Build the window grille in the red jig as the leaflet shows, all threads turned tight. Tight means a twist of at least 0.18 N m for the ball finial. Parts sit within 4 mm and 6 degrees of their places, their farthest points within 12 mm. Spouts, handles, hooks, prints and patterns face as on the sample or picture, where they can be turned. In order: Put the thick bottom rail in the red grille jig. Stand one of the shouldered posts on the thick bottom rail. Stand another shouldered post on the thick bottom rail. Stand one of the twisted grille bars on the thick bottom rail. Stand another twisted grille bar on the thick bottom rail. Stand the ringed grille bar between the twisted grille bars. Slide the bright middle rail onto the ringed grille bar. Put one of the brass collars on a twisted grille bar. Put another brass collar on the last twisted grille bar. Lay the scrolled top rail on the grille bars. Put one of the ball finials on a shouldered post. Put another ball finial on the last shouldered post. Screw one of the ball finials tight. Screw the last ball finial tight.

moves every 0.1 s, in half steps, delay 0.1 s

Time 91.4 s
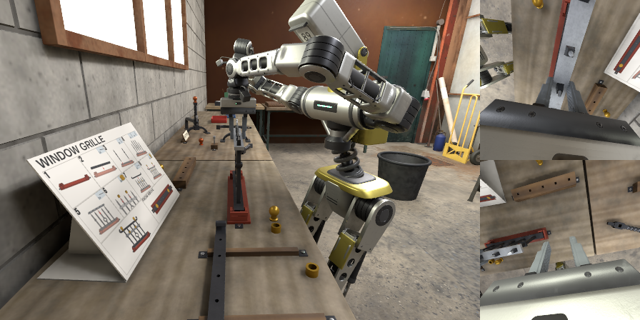C518 R493525536480598499496500600038e524507595 L500552465500600501400500496028e547491410

L500546500
L500534500
L502520501
L502508501
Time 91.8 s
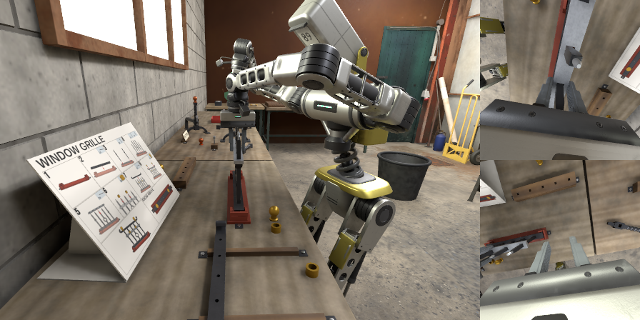C518 R493525536480598499496500600038e524508595 L500560466500600501400500496028e545495410

hold
hold
L500500500
L500500500500500500516
hold
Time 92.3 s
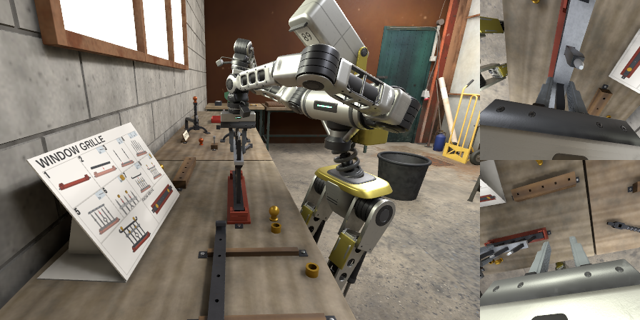C518 R493525536480598499496500600038e524508595 L500560466500600501400500496044e545495410

hold
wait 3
L500488500
L500472500
L501454498
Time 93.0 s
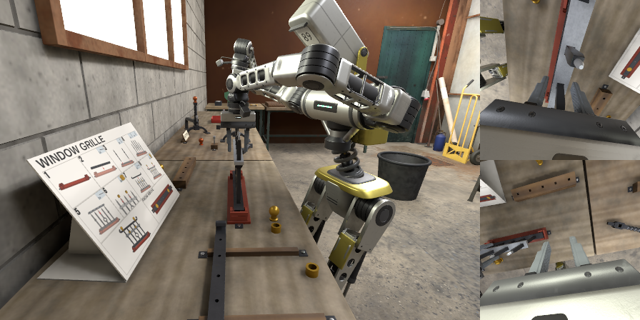C518 R493525536480598499496500600038e524508595 L500558465500600501400500496044e546494410

L502442494498502499500
L505436478496508501500
L512436464491514501500
L524444459489518503500
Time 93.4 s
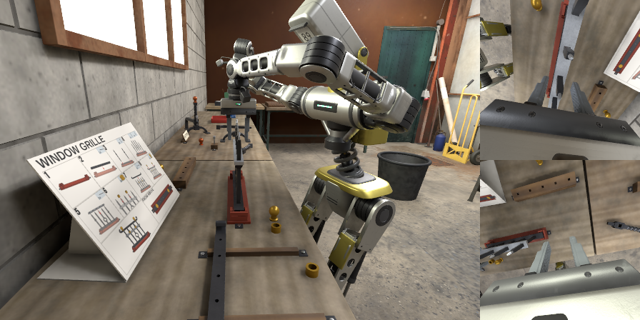C518 R493525536480598499496500600038e524508595 L500548464500600500400500499044e548490409

L534454467489520503500
L544474474487522502500
L552496481485522501504e527476481
L557524479487522502500e525484474
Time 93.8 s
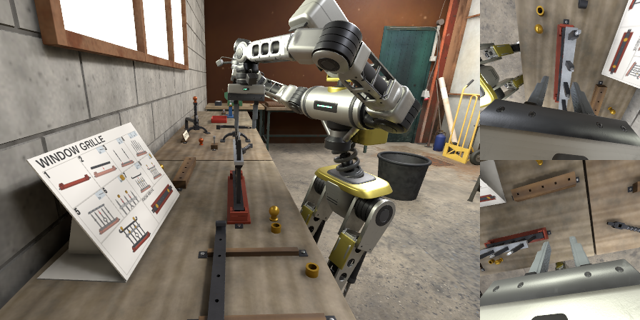C518 R493525536480598499496500600038e524508595 L509538456496599490401498515046e555482404

L560548469487522502503
L554566456487520502500
L544578447489518503500
L534580440491514501500
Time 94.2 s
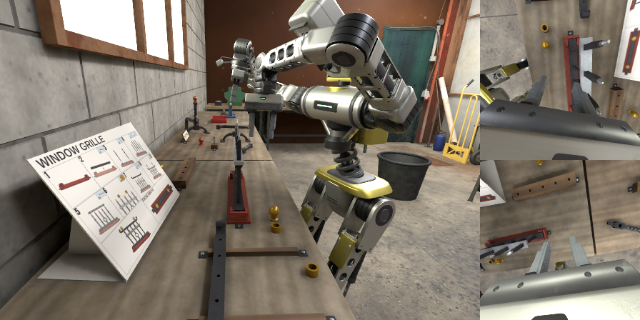C518 R493525536480598499496500600038e524508595 L519547450493598482404498529051e559483398

L527580435494512500500
L520578433494512500500
L516578430494510500500e523534455
L513576426495508503500e526534458
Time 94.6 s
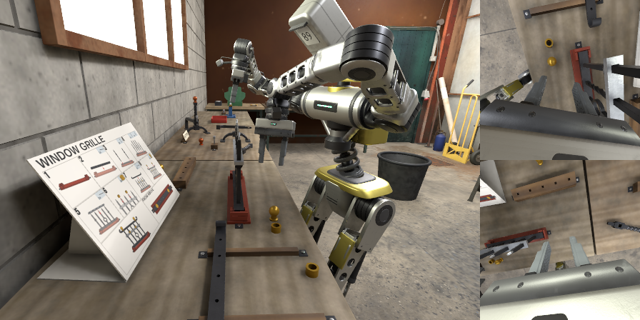C518 R493525536480598499496500600038e524508595 L525564436490597478408499539051e562490387

L509574425495508503500
L506568428496508501500
L504560436496506501500
L502542454
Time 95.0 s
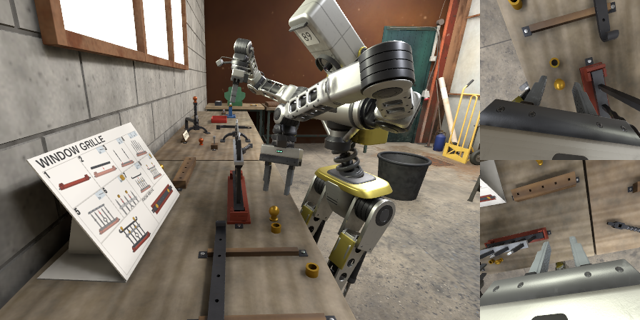C518 R493525536480598499496500600038e524508595 L528582419487596475411500545051e570500376

L503526472498502499500
L500512485
hold
hold
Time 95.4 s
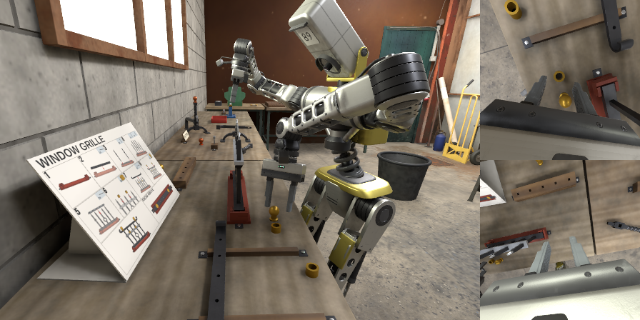C518 R493525536480598499496500600038e524508595 L528587413487596474411500546051e571502374

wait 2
L500508500
L499518497
L499534496
L498544493
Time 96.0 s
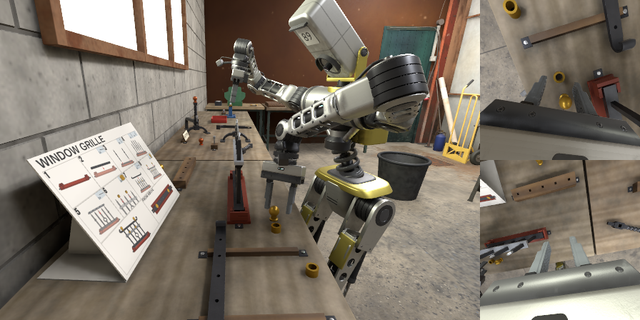C518 R493525536480598499496500600038e524508595 L528588413487596474411500546051e571503374

L498550493
L497546495
L497534497e495532496
L499522497e502528492
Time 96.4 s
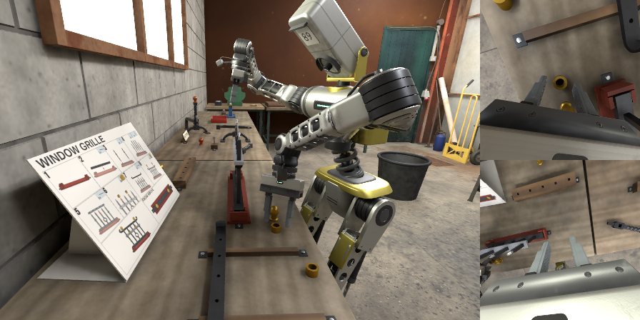C518 R493525536480598499496500600038e524508595 L528598412487596474411501546051e568509374

Le504514493
hold
L498500499
L500502500499500502460
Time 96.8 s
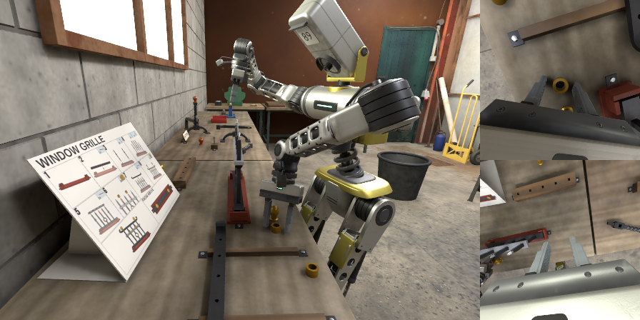C518 R493525536480598499496500600038e524507595 L527601411487596474411500546051e568513373

L500500500500500500460
L500500500500500500466
hold
hold
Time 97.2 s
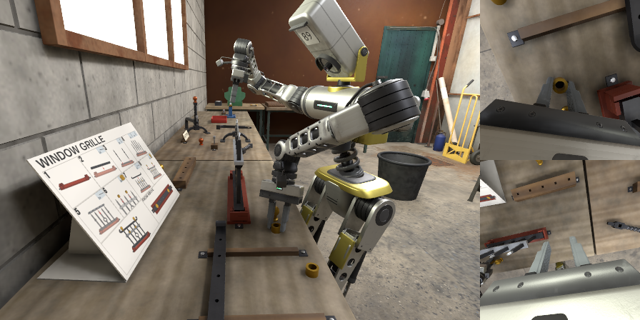C518 R493525536480598499496500600038e524507595 L527601411486595474411500546027e568513373

hold
L500486500500502500500
L499472502500504500500
L498456508500514500500
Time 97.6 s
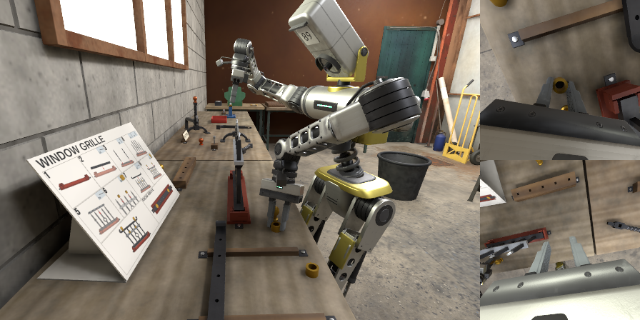C518 R493525536480598499496500600038e524507595 L527599411486595474412500547027e569512373

L497442516500526500500
L493426527500534500500
L490414539500536500500
L485408548498536499500
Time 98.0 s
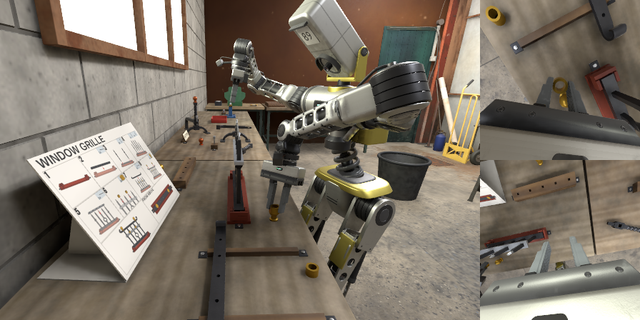C518 R493525536480598499496500600038e524507595 L526586416481595477423500563027e572506372

L483406551498534499500e496446524
L481406553500530500500e498446527
L481406553501528498500
L478408554501528498500
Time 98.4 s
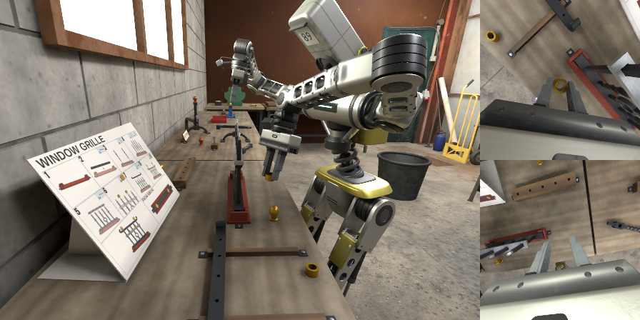C518 R493525536480598499496500600038e524508595 L522563428476595482442500582027e572492378

L474410555500530500500
L470412555500530500500
L466412554500530500500
L458416554502532501500e481470538
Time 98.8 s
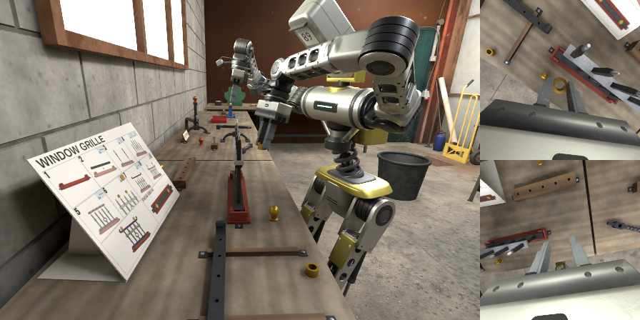C518 R493525536480598499496500600038e524508595 L516544440473596488462501592027e568485385

L452422552502536501500
L446438544500536500500
L443458532499534502500
L450478518499528502500
